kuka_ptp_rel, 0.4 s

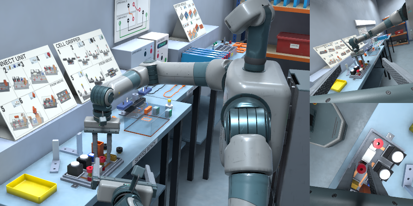R joints 77 35 -86 108 -102 90 -26, 566 -145 60, 0 0 -100, 99 14 0, 37. L joints -7 39 32 129 -55 77 -56, 397 272 273, 26 -96 -7, -95 -25 -18, 128. Torso joints 744. Base. Camera 174 1310 868, 13 -93 -36, -99 -15 4

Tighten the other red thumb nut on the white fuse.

R: PTP_REL {A1 2.50, A2 0.21, A3 -3.38, A4 0.17, A5 1.28, A6 -2.59, A7 -46.62}
L: PTP_REL {A1 0.04, A2 0.04, A3 0.02, A4 0.03, A5 0.03, A6 -0.03, A7 0.08}
